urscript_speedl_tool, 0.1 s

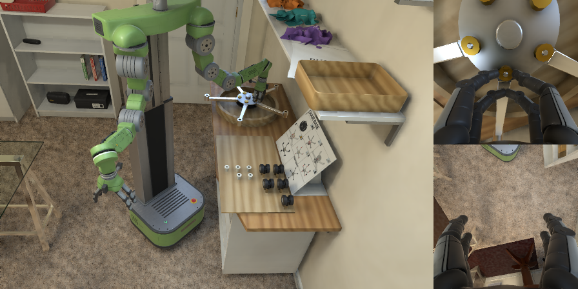R -341 1003 785, 0 100 0, 98 0 -20, 126, tips 18 -74 147, 18 74 147, -18 74 147, -18 -74 147. L 359 1104 1760, 0 100 0, 49 0 87, 18, tips 19 16 146, 18 -18 147, -18 -5 142, -18 5 142. Base. Camera 1978, 5 65 76, 100 -7 0

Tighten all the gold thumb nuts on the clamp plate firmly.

speedl(in_tool([0.000, 0.000, 0.000, 0.00, 0.00, 0.00]), a=5) # right
rq_move(0) # right
set_thumb([0.000, 0.000, 0.000]) # right
set_index([0.000, 0.000, 0.000]) # right
set_middle([0.000, 0.000, 0.000]) # right
set_ring([0.000, 0.000, 0.000]) # right
speedl(in_tool([0.000, 0.000, 0.000, 0.00, 0.00, 0.00]), a=5) # left
rq_move(249) # left
set_thumb([0.000, 0.000, 0.000]) # left
set_index([0.000, 0.000, 0.000]) # left
set_middle([0.000, 0.000, 0.000]) # left
set_ring([0.000, 0.000, 0.000]) # left
set_base([0.000, 0.000, 0.00])
